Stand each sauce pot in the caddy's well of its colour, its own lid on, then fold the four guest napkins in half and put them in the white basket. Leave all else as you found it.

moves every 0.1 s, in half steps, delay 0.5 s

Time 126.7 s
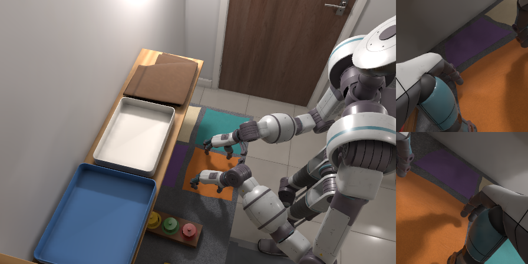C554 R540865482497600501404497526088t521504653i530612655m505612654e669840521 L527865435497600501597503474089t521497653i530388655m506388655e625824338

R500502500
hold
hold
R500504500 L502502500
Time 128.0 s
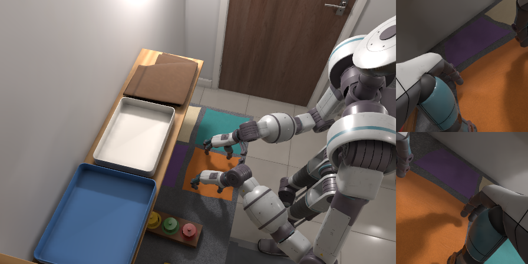C554 R540866482497600501404497526088t521504654i530612655m505612654e669839522 L528866435497600501597503474089t521497653i530388655m506388655e626824338

R500512500 L500512500
R500510500 L500508500
R500506500 L500508500
R500506500
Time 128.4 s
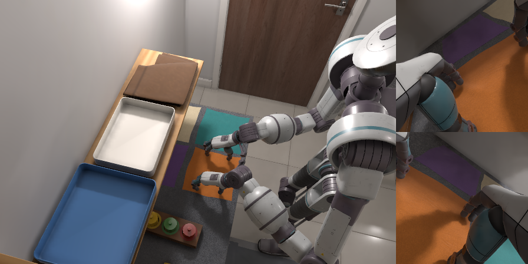C554 R541869482498600501404498526088t521504654i530612655m505612654e670839522 L529869435498600501597502474089t521497653i530388655m506388655e627824338

Rt501500500
L500504500
hold
hold
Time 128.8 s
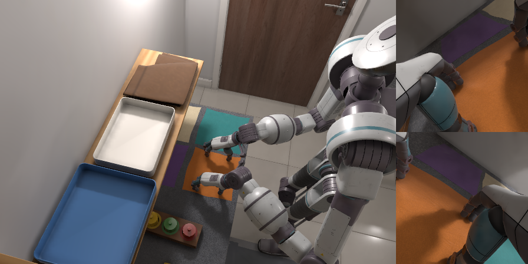C554 R541871482498600500404498526088t521504654i530612655m505612654e671839522 L529871435498600501597502474089t521497653i530388655m506388655e627824338

Rt501502500i500497500m500496500 Lt501495500i500502500m500503500
Rt501506500i500494500m500493500 Lt501492500i500506500m500507500
Rt501509500i500491500m500490500 L500504500t501488500i500509500m500510500
R498504500502500502500t501512500i500490500m500489500 Lt501486501i500510500m500511500
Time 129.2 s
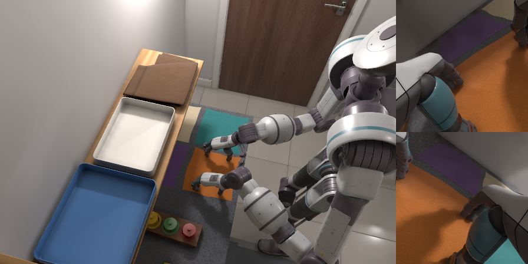C554 R541871482499600500404499526088t521504653i530612655m505612654e670839522 L529871435498600501597502474088t521497653i530388655m506388655e627824338

Rt501512500i500490500m500495500 Lt501487501i500511500m500506500
Rt501512500i500495500m500495500 Lt501500500i500504500m500505500
Rt500501500i500499500m500499500 Li500504500m500504500
Rt501512499i500493499m500494499 Lt501490499i500506499m500504499
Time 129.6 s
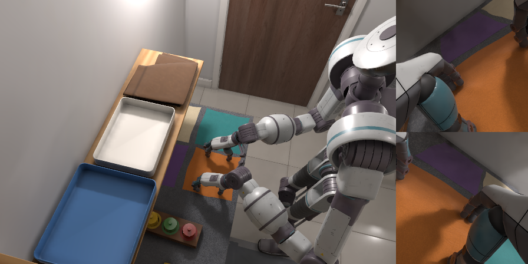C554 R541871482499600500404499526082t521505653i530607655m505607654e670839522 L529871435499600501597501474082t521494653i530392655m506393655e627824338

Rt502524498i500485498m500491499 Lt502477498i500514498m500507498
Rt502533495i500480496m501488498 Lt503465495i500520496m500510497
Ri500484497m501489498 Lt502471495i500516497m500511498
Rt501511498i500492499m500491499 Lt499509502i500490502m500496502
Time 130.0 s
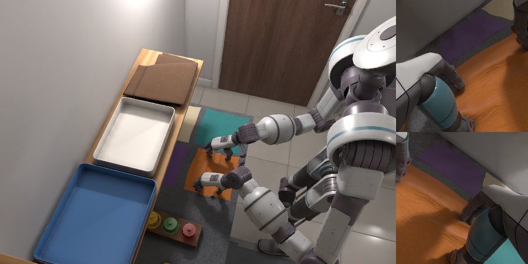C554 R541871482499600500404499526065t521513653i530597655m505598654e670839522 L529871435499600501597501474067t521489653i530402655m506402655e627824338

Rt500497501i500499501 Lt498521504i500483503m500491503
R502500500t498481504i500515503m500508502 Lm500491502
Rt498479504i500519503m500513502 Lt499514501
Rt499480503i500517502m500513502 Lt500511501
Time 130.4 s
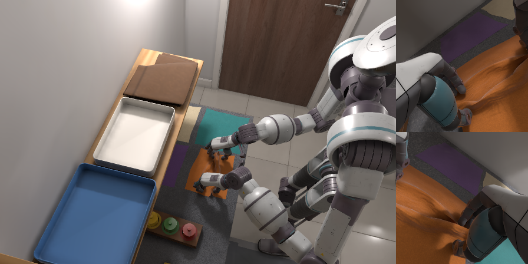C554 R541872482499600500404499526026t523537650i530580652m506588653e670839522 L529872435499600501597502474028t523464650i530419652m506411652e627824338

Rt499484502i500511501 Lt500510500
R500500500t500486501i500503500 L500500500
R500502500t500488501 Lt500507500
Rt500491500i500498500
